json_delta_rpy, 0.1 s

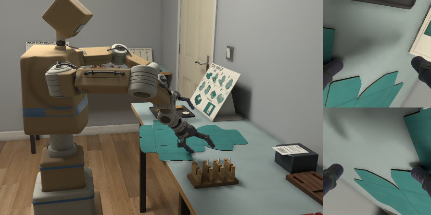R 574 -227 39, 69 12 -72, -59 67 -45, 88, tips 0 -52 146, 0 52 147. L 654 230 45, 63 -15 -76, 77 26 58, 88, tips 0 53 146, 0 -52 147. Base. Camera 82 -1463 589, 24 93 -27, 97 -24 2

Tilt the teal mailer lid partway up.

{"right": {"position": {"x": -1.3, "y": -1.4, "z": 0.3}, "rotation": {"roll": -0.2, "pitch": -0.2, "yaw": 1.0}, "grip": 0.76}, "left": {"position": {"x": -7.9, "y": -0.5, "z": 0.0}, "rotation": {"roll": -0.1, "pitch": -0.4, "yaw": 1.0}, "grip": 0.73}, "base": {"forward": 0.3, "left": 0.0, "turn_left": 0.0}}
